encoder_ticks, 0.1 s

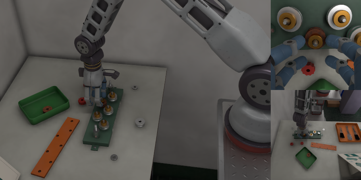R joints 22 51 102 0 27 -111, 747 -207 54, -1 1 -100, 2 100 0, 30, tips 19 -23 147, 18 23 147, -18 23 147, -18 -23 147. Torso joints 506. Base. Camera 441 735 972, 13 -73 -67, -99 -16 -2
2297,2628,3209,2051,2360,784,30,19,-23,147,18,23,147,-18,23,147,-18,-23,147,506,0,0,2048

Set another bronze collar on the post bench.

2297,2628,3210,2051,2360,784,18,19,-17,147,18,17,147,-18,18,147,-18,-18,147,506,0,0,2048
